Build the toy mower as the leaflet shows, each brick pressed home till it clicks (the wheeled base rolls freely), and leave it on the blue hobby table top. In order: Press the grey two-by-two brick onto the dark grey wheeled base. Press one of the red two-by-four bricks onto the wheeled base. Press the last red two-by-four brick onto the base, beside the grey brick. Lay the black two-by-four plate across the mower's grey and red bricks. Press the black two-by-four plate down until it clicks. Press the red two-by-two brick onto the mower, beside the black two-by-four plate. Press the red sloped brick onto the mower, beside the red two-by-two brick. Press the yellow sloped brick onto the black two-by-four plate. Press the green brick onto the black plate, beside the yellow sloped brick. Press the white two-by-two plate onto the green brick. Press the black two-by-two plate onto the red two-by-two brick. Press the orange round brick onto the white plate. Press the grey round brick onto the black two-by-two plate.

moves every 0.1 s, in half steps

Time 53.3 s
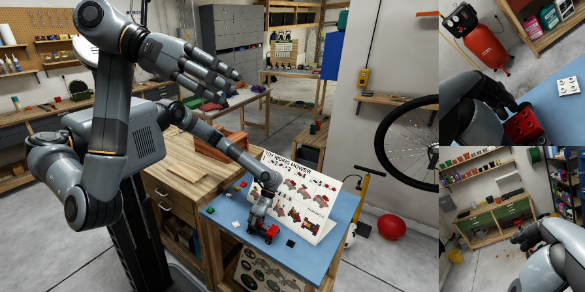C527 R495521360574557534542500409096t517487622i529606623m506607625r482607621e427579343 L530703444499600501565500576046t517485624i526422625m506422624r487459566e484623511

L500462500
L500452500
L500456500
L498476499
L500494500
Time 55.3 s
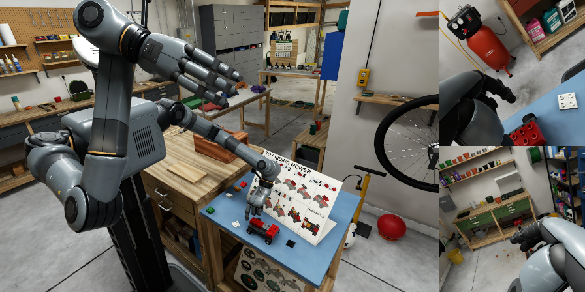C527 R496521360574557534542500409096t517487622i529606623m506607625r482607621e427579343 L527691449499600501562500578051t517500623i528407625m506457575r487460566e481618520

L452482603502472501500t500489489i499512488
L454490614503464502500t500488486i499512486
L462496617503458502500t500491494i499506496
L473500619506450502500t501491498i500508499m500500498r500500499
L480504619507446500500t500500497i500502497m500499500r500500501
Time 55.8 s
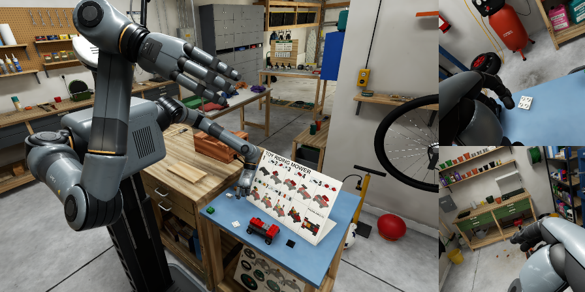C527 R495520361574557534542500409096t517487622i529606623m506607625r482607621e427579343 L516689479497600503531498595026t517483611i527424613m506457574r487460566e458607540

L485506618507442500500t500500497i500500496m500500501r500500501
L490508614506440499500i500499497
L499508608506440499500
L506510603507442497500
L513512598505442496500
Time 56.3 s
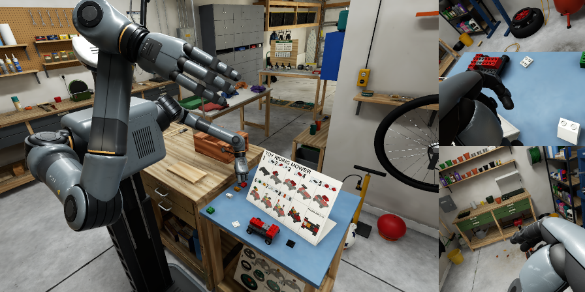C527 R495520360574557534542500409096t517487622i529606623m506607625r482607621e427579343 L515691509495600506477493597026t517483608i527425609m506457575r487460567e437602545

L518512594505440496500
L526512590503440495500e476504496
L534512586503442495500
L544512581503442495500
L555512573502440494500
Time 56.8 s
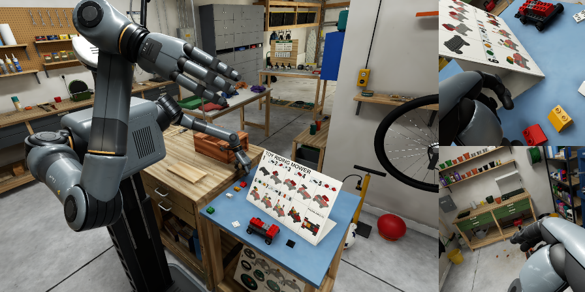C527 R495520360574557534542500409096t517487622i529606623m506607625r482607621e427579343 L523694533495600505429493570026t517483608i527425609m506457575r487460567e432603544

L566514564502440494500
L577514554502440494500
L588514545500440493500
L594516539500440493500
L604518532499442494500
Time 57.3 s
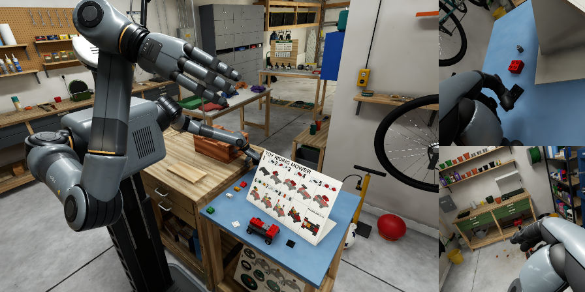C527 R495521360574557534542500409096t517487622i529606623m506607625r482607621e427579343 L544698548497600502402497521026t517483608i527425609m506457575r487460567e441613539

L611520524499442494500
L605524516501450496500
L589530507502462497500
L557520502502480497500
hold
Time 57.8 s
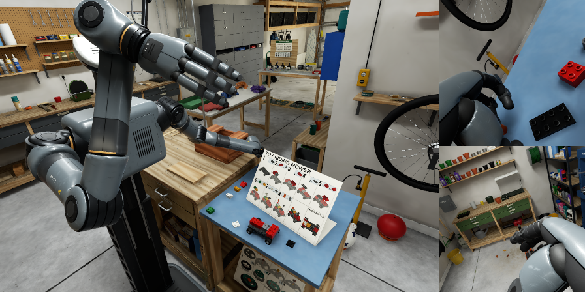C527 R496521360574557534542500409096t517487622i529606623m506607625r482607621e427579343 L567704552500600499402500483026t517483608i527425609m506457575r487460567e463624526

L503500499
L499498497500500500500
hold
hold
hold
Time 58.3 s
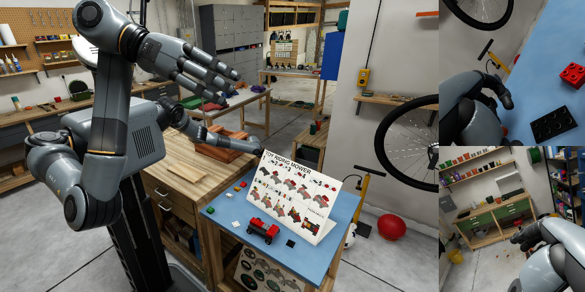C527 R495520360574557534542500409096t517487622i529606623m506607625r482607621e427579343 L567704552500600500402500482026t517483608i527425609m506457575r487460567e463624525

hold
L503522492
L506544485
L505556486
L503554492
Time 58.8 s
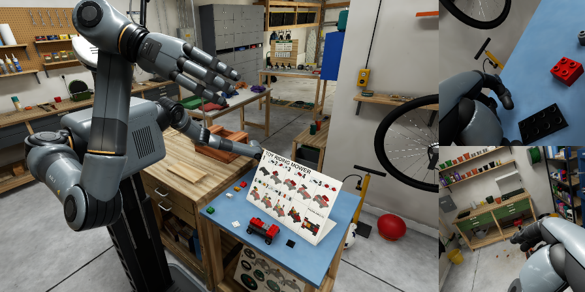C527 R495520360574557534542500409096t517487622i529606623m506607625r482607621e427579343 L568712550500600499402500482026t517483608i527425609m506457575r487460567e468626521

L502538497
L500518500
hold
L497500501
hold
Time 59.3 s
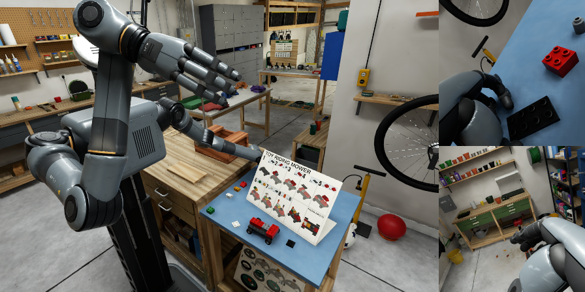C527 R495520360574557534542500409096t517487622i529606623m506607625r482607621e427579343 L569717550500600500402500482026t517483608i527425609m506457575r487460567e472626518

hold
Lt500497499i500502500
Lt500494499i500505500
Lt500495500
Li500505500
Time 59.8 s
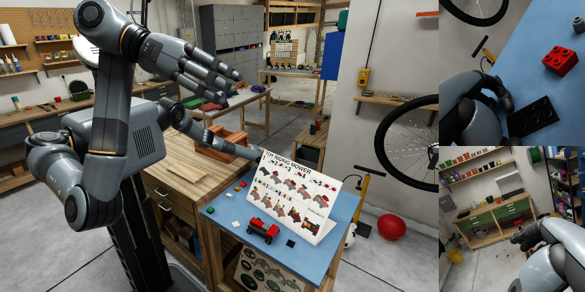C527 R495521360574557534542500409096t517487622i529606623m506607625r482607621e427579343 L569717550500600500402500482019t517478607i526429609m506457575r487460567e472626518

Lt500498500i500505500
Li500505500
Lt500498500i500505500
Lt500500499i500501499r500500499
L500502500t500498499i500502499m500500498r500500498
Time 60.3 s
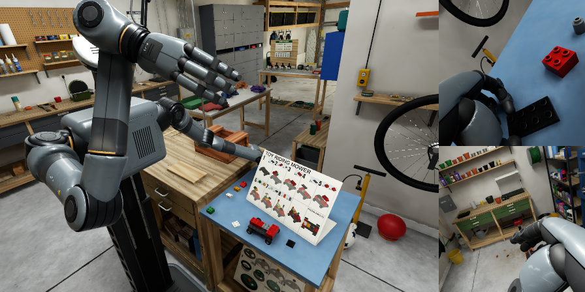C527 R495521360574557534542500409096t517487622i529606623m506607625r482607621e427579343 L569717550500600500402500482016t517477607i526434609m506457575r487460566e472626518

Lt501496499i500504499m500500497r500500497
Lm500500497
Lm500500497r500499498
Lt500497499
L500502500
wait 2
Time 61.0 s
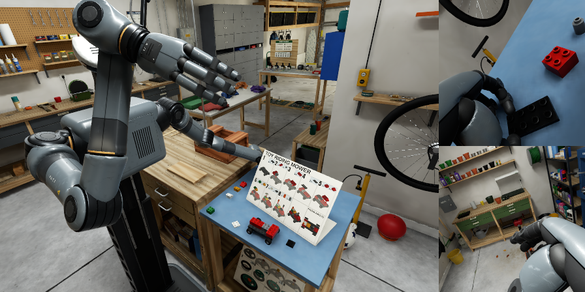C527 R495521360574557534542500409096t517487622i529606623m506607625r482607621e427579343 L569717550500600500402500482014t517475608i526434609m506456570r487459563e472626518

L482470505
L459438511500498500500
L432420519500496500500
L412416520497494501500t501495499i500507497m500500499r500500499
L402418516496494502500
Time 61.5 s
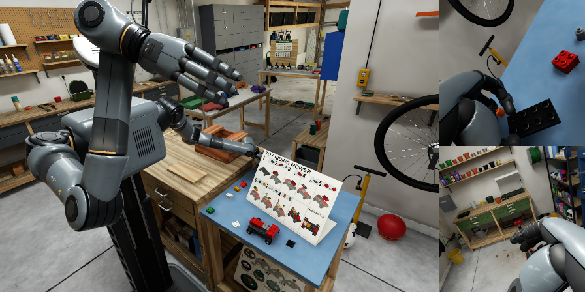C527 R495521361574557534542500409096t517487622i529606623m506607625r482607621e427579343 L556703553500600499402499480014t517475608i526434609m506456570r487459563e450624529

L401422511496494502500t501494498i499508497m500500498r500500498
L403424500496492502500
L404424488495490504500t501492497i499509496m500499498r500499498
L411424467495490504500
L424424444496490502500e413494472
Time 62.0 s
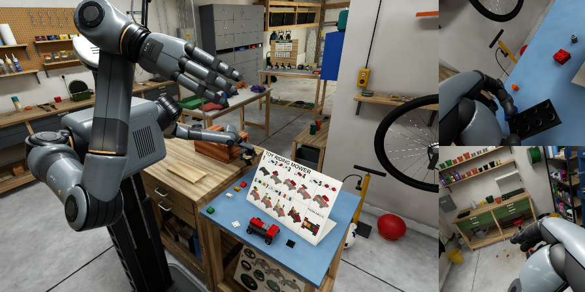C527 R495521361574557534542500409096t517487622i529606623m506607625r482607621e427579343 L530682551498600496404497472008t517472607i525439607m506456567r487458560e420616533

L449430418498488503500t501495499i500505499m500500499r500500499e439522451
L473442397497486505500t501496499i500503500e466532453
L497458390498486503500t499501502i500500503m500501508r500502507
L506478427499490502500t499499502i500501503
L506492473t499497502i500502502
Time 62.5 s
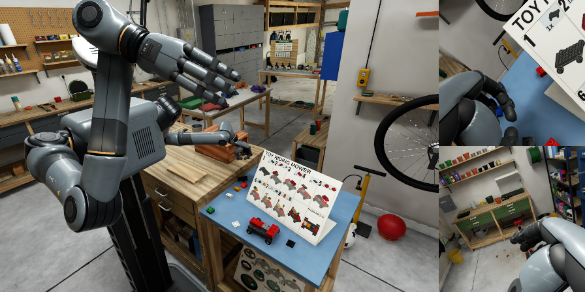C527 R495521360574557534542500409096t517487622i529606623m506607625r482607621e427579343 L524669528497600495408495461000t517467607i525444608m506457573r487460565e412623522

L501500498499500502500t500495501i500504501
Lt500495500i500505500
Lt500495500
Lt500496500
Lt501498499i500503499
